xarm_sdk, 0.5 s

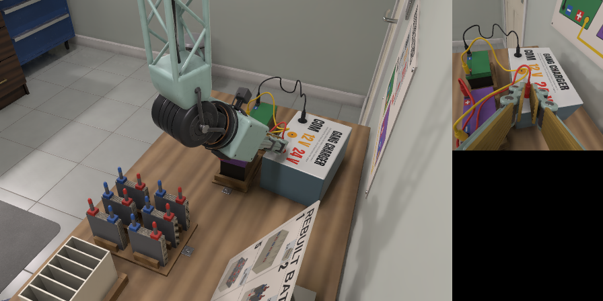R 559 -637 148, 72 -33 -61, -41 -91 0, 11. Base. Camera -142 -784 715, 71 28 -64, 38 -92 2
arm.set_servo_cartesian([558.6, -636.9, 147.9, 179.9, -52.7, -24.2])
arm.set_gripper_position(51)
base.move(0.0, 0.0, 0.0)

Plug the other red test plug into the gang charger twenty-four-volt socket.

arm.set_servo_cartesian([558.3, -637.0, 141.5, 180.0, -51.8, -24.4])
arm.set_gripper_position(1)
base.move(-0.1, 0.0, 0.0)
